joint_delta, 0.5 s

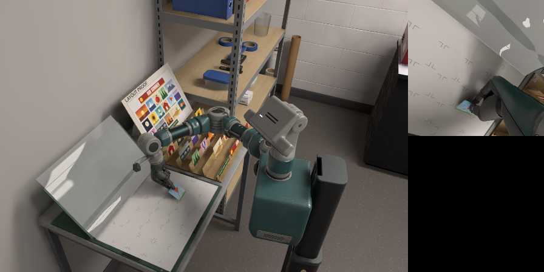R joints 75 46 -79 96 90 -104 67, 445 -152 33, -77 14 -62, 58 -25 -78, 0, tips 15 39 125, 17 50 125, 6 44 67, -10 42 59, -21 40 53. Torso joints 658. Base. Camera 117 784 1084, 16 -77 -62, -97 -23 3

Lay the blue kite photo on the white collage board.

R499494499490497501491500t501506498i501495498m500500500r500500500l500500500 B500500500
